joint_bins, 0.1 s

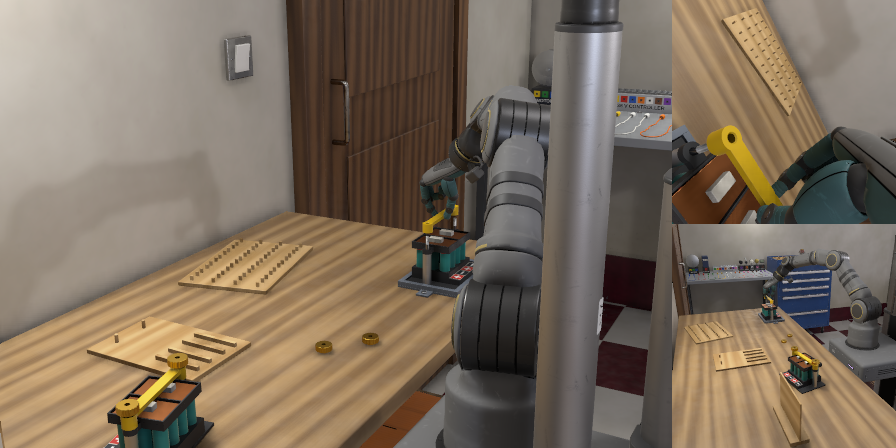R joints 76 39 15 65 25 52 -85, 365 -489 124, 2 -26 -96, 100 4 0, 3, tips 13 29 105, 14 51 105, 5 38 53. Torso joints 461. Base. Camera -253 848 573, 51 -81 -30, -85 -53 -3

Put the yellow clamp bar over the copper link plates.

128 128 128 128 128 128 127 0 128 128 128 128 128 128 128 128 128 128 128 128 128
